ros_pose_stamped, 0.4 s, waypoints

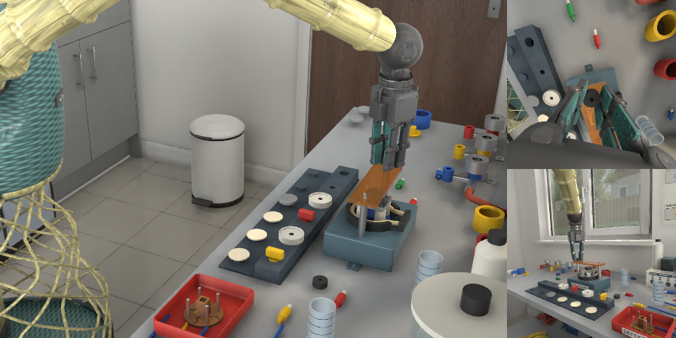R 932 -232 159, 1 0 -100, 56 -83 0, 24. Camera 680 -1482 747, -1 90 -45, 100 2 1
pose: {position: {x: 0.9323, y: -0.2318, z: 0.1586}, orientation: {x: -0.956, y: -0.294, z: -0.004, w: 0.000}}
gripper: {position: 0.0239}

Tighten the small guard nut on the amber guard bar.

pose: {position: {x: 0.9325, y: -0.2315, z: 0.1590}, orientation: {x: -0.991, y: 0.131, z: -0.002, w: 0.000}}
gripper: {position: 0.0181}
